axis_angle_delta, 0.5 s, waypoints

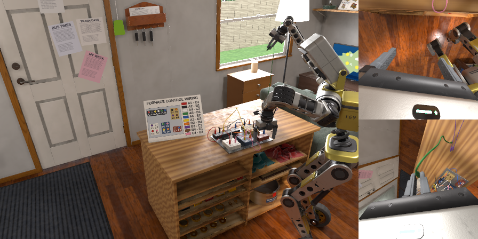R 478 -424 564, 52 -9 -85, -85 1 -52, 11. L 330 190 169, 0 0 -100, -72 -70 0, 110. Base. Camera 78 1572 990, 46 -77 -45, -87 -49 -5

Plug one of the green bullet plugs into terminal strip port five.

right position: 0.0 0.0 0.0; gripper: 0.0
base: 0.0 0.0 0.0
